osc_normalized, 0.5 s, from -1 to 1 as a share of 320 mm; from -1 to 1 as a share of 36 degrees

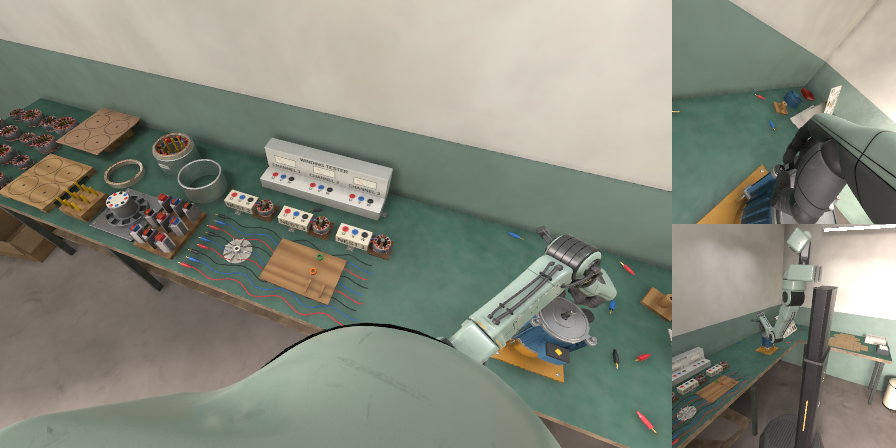R 583 -434 185, 1 -3 -100, 32 -95 3, 5, tips 22 39 129, 24 74 130, 8 52 89, -13 48 79. Base. Head 19 54. Camera 98 24 923, 55 19 -81, 33 -94 0

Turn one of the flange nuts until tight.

[0.009, -0.001, -0.010, -0.014, 0.002, 0.120, 0.95, 0.001, 0.012, 0.000, 0.000, -0.009, 0.000, 0.000, 0.000, 0.000, 0.000, 0.000, 0.000, 0.000, 0.000, 0.000, 0.000, 0.000]
